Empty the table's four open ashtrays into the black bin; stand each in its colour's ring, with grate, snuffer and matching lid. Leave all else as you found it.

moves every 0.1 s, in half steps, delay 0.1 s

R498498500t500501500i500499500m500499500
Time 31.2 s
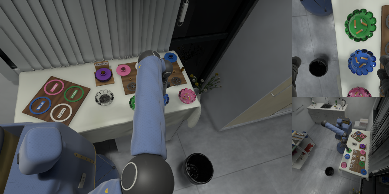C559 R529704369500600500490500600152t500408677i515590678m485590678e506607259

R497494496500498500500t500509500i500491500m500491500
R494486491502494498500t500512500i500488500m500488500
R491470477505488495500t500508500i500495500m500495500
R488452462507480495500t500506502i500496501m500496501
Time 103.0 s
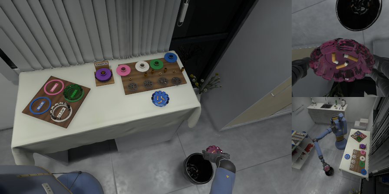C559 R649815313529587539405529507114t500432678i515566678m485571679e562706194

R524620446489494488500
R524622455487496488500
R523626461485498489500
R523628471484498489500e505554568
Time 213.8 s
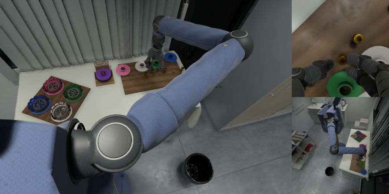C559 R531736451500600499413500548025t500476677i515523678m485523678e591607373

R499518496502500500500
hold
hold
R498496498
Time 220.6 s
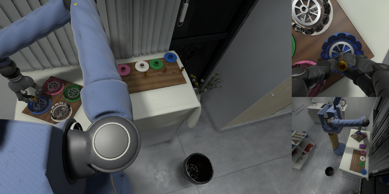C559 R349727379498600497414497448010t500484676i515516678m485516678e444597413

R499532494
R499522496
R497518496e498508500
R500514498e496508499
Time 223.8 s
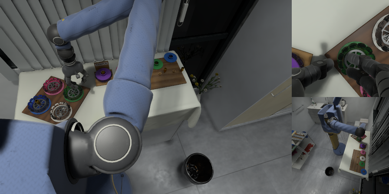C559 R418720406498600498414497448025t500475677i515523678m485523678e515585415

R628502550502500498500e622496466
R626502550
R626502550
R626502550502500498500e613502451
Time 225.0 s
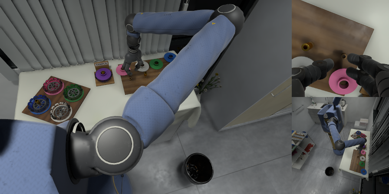C559 R500723438499600499415498448025t500475677i515523678m485523678e580591382

R600502539e540508464
R573498530e527506474
R547496519e517508484
R524496507e505502495
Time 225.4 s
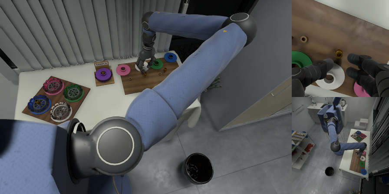C559 R517724445499600500415499448025t500475677i515523678m485523678e587592376

R506498501e500500500
Re498504502
hold
hold
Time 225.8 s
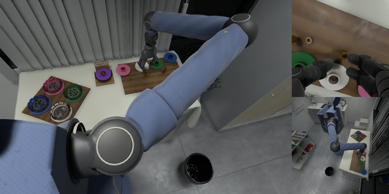C559 R519724446500600500415500448025t500475677i515523678m485523678e587592375

R497510496
R495526495
R495546495
R493560495e498554511
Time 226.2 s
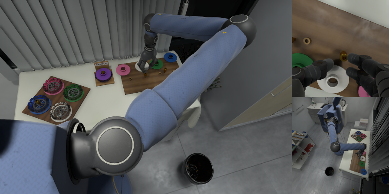C559 R518729445500600500415500448025t500475677i515523678m485523678e586595377

R497554495e501554506
R499536496
R498514498
hold
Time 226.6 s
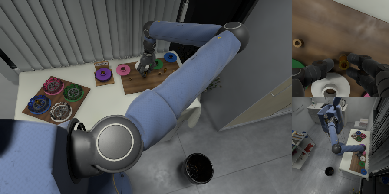C559 R518739445500600500415500448025t500475677i515523678m485523678e586602378

hold
hold
hold
hold
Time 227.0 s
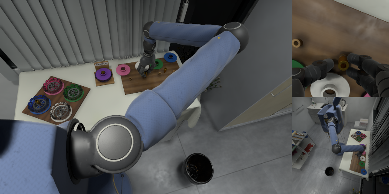C559 R518738445500600500415500448025t500475677i515523678m485523678e586602378

hold
R496496499
hold
hold
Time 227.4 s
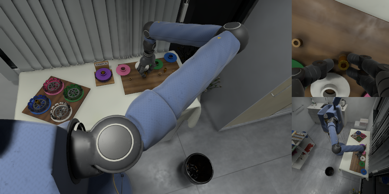C559 R518738445500600500415500448025t500475677i515523678m485523678e586602378

hold
hold
R501498496t500505500i500494499m500496500
R501500496
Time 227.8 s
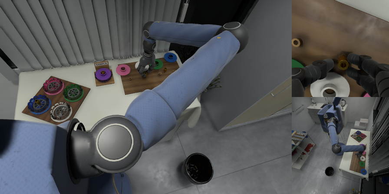C559 R518739445500600500415500448024t500476677i515523678m485523678e586602378

R499502496t500505500i500494500m500496500
Rt500505500i500495500m500496500
R498498498t500505500i500496500m500496500
Rt500505500i500495500m500496500
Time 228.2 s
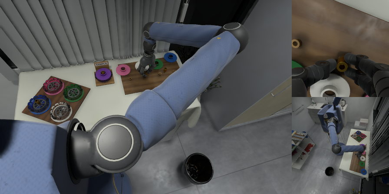C559 R518739445500600500415500448013t500482677i515517678m485518678e586603378

Rt500502499i500498499m500499499
Rt500504498i500496498m500497499
Rt500507497i500494497m500495498
R500490498t500507497
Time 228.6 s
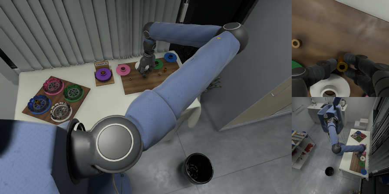C559 R518739445500600500415500448011t500483677i515516678m485518678e586603378

R498476498t500508497i500494498m500494498
R495452497
R493426495
R478420492e501470496
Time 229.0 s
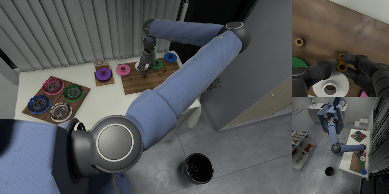C559 R517731445500600500415500448010t500484676i515516678m485517678e588600376

R453434489e486470511
R419460481e462478534
R387482476e443490552
R366492474e429496563
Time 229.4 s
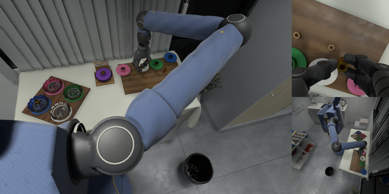C559 R502722442500600500415500448010t500484676i515516678m485517678e581594382

R357496469e420500567
R357496469e415502566
R357496467e407506565
R357496469e404504562
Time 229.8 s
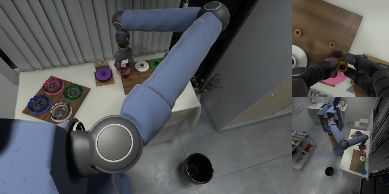C559 R472721436501600500414501448010t500484676i515516678m485517678e562593396

R357496469e398504559
R357496469e393506556
R357496469e390506550
R357496469e383508546
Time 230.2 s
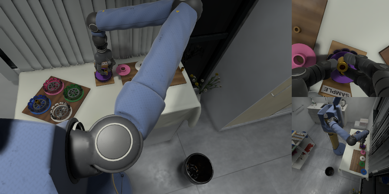C559 R442721430501600500415500448010t500484676i515516678m485517678e538593409

R359494469e382510540
R359494469e383512536
R357496469e378514530
R357498469e372514523
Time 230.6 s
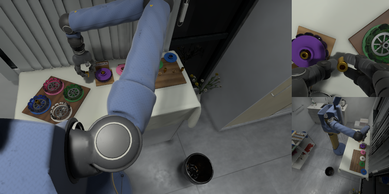C559 R413721425500600500414500448010t500484676i515516678m485517678e511595417

R359496469e371510516
R359494469e371512509
R359494469e370516503
R367498469e373492495
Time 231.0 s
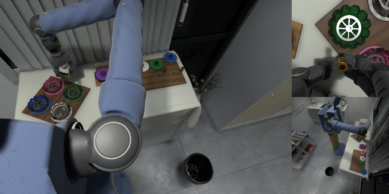C559 R383721419501600500415501448010t500484676i515516678m485517678e483597419

R383496474e381472487
R410496479e412480487
R440496487e443498491
R470498492
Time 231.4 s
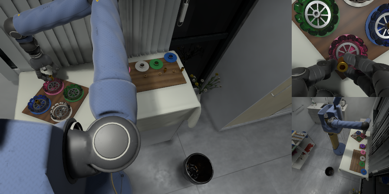C559 R363721415501600500415501448010t500484676i515516678m485517678e462593417

hold
hold
hold
hold
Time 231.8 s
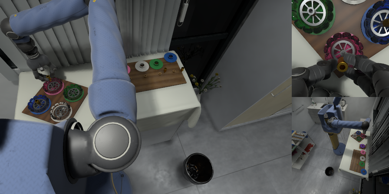C559 R362721415500600500415500448010t500484676i515516678m485517678e461593417

hold
hold
R497498496
hold
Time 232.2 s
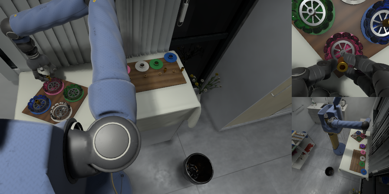C559 R362721415500600500415500448010t500484676i515516678m485517678e461593417

hold
hold
R499506494502500500500
R498516492504500501500
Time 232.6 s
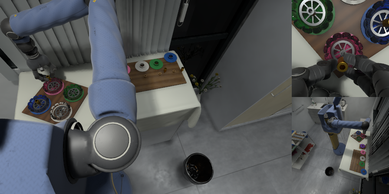C559 R362721415500600500415500448010t500484676i515516678m485517678e461593417

R496532493509500502500
R496540493511500502500
R496540493508500500500
R499532496
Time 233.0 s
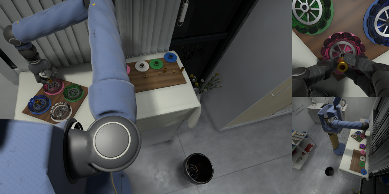C559 R362729414499600506415502448010t500484676i515516678m485517678e460598417

R500526498
R500520498
R497514496
R497510496
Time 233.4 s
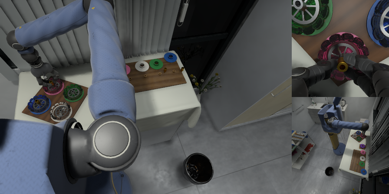C559 R362734414499600506415503448010t500484676i515516678m485517678e459602417

hold
R500500498
hold
hold
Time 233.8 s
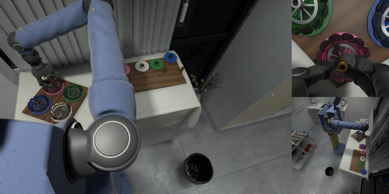C559 R362735414499600506415503448010t500484676i515516678m485517678e459602417

R498496498t500506498i500495499
R498494498t500503499i500498499m500497499
Rt500499500i500501500m500501500
Rt500498500i500502500m500502500
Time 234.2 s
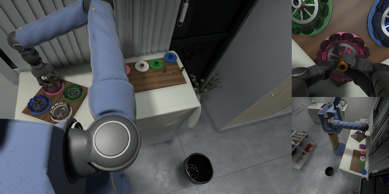C559 R362735414499600506415503448011t500483677i515516678m485518678e459602417

R499498496t500497500i500503500m500503500
Rt500496500i500504500m500504500
Rt500495500i500505500m500505500
R498490498m500503500e496494499
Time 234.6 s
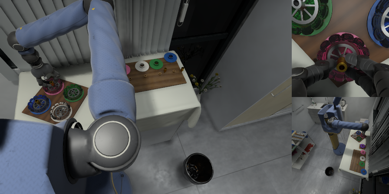C559 R362735414499600506415502448020t500479677i515520678m485522678e459602417

R498478498t500497500i500503500m500501500e498486498
R500456498e506474499
R504432497e516460499
R517422503e526450499
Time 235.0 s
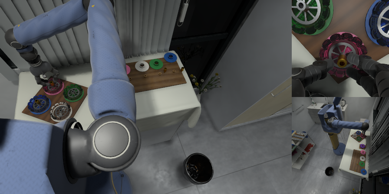C559 R362726414499600507415502448025t500476677i515523678m485523678e461596417

R542438506e549456502
R573462516
R603484524
R624498530498500498500e622496508
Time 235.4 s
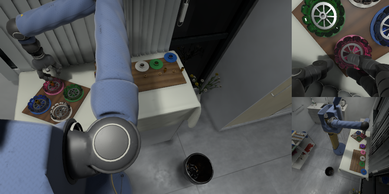C559 R376718417499600507415503448025t500476677i515523678m485523678e476589418

R635504530e629500503
R636504530498500498500e632498496
R636504528e628496489
R635502530e627496483
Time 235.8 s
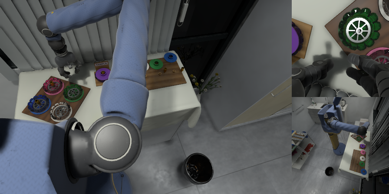C559 R405719424499600505415502448025t500476677i515523678m485523678e503588417

R635500530498502498500e628500477
R636502530e627500471
R635502530e624504465
R635502532e618502460
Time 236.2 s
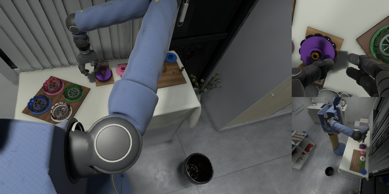C559 R434720430499600504414501449025t500476677i515523678m485523678e531587411

R637502532498500498500e613502455
R635500530e607506452
R635502530e606506446
R635502530500500498500e595508446
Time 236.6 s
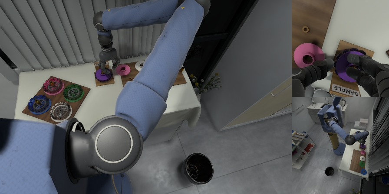C559 R463721437499600503414500448025t500476677i515523678m485523678e555587400

R635502530e593506443
R635500530500500498500e583510445
R635502530e579512444
R635500530500500498500e571510445
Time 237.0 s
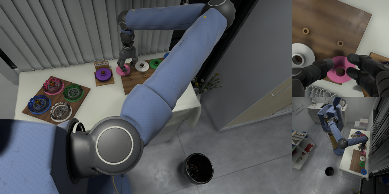C559 R492722444499600502414500448025t500476677i515523678m485523678e573588387

R635500530500500498500
R635502530e565536446
R636502530500500498500e561538447
R634502528
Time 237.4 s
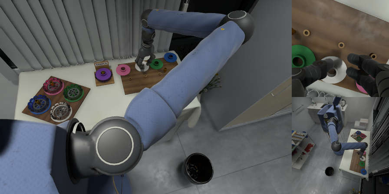C559 R521723450499600501415500448025t500476677i515523678m485523678e588593375

R635500530500500498500
R626500528e525508473
R607498526500500498500
R579496519
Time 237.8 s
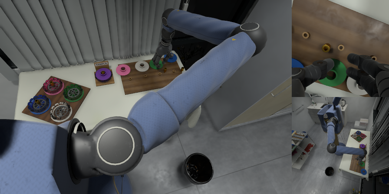C559 R548724457499600500415499448025t500476677i515523678m485523678e595595367

R553500510
R527498505
R509496502
hold
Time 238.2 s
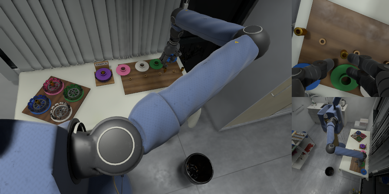C559 R556724458499600500415500448025t500476677i515523678m485523678e596596366

hold
R497496496
hold
hold
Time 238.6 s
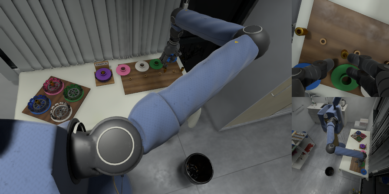C559 R556724458500600500415500448025t500476677i515523678m485523678e596596366

R498496498
hold
hold
hold
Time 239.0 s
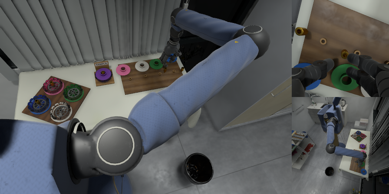C559 R556724458500600500415500448025t500476677i515523678m485523678e596596366

R497508495
R495524493
R494546491e498536509
R494558491e496546511
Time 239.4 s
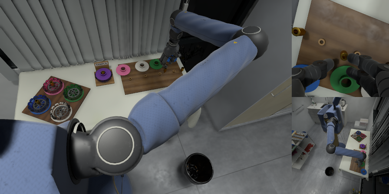C559 R555729458500600500415500448025t500476677i515523678m485523678e596599367

R496554493
R497536496
R498514498
hold
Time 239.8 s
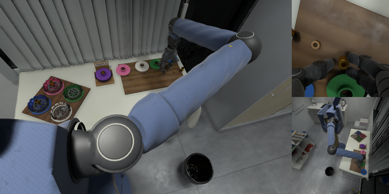C559 R555738457500600500415500448025t500476677i515523678m485523678e595604368

hold
hold
hold
R498498498t500505500i500495500m500495500
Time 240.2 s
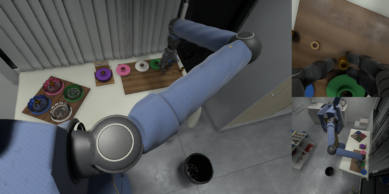C559 R555738457500600500415500448025t500476677i515523678m485523678e595604368

R497500496
R497502496t500505500i500495500m500495500
Rt500505500i500494500m500495500
Rt500505500i500495500m500495500
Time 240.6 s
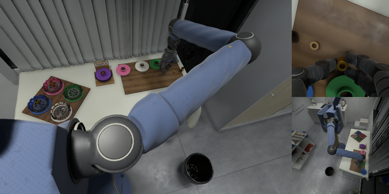C559 R555739457500600500415500448014t500481677i515518678m485518678e595604368

Rt500501500i500494500m500495500
Rt500502499i500498499m500499499
Rt500505497i500496498m500497498
R500498498t500510496i500495497m500496498
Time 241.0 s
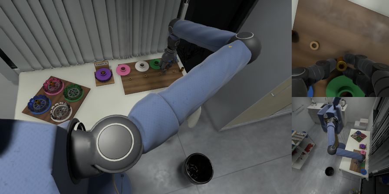C559 R555739457500600500415500448012t500482677i515516679m485516678e595604368

R500490498m500495498
R498478498i500494498
R495454497m500494498
R495430495t500507498
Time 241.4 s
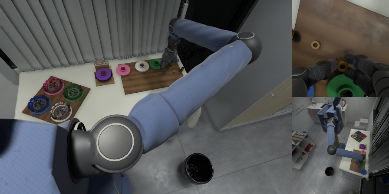C559 R555735457500600500415500448010t500484676i515516678m485516678e596603367

R485422489
R465432478
R438454465e493482505
R409478451e488488513
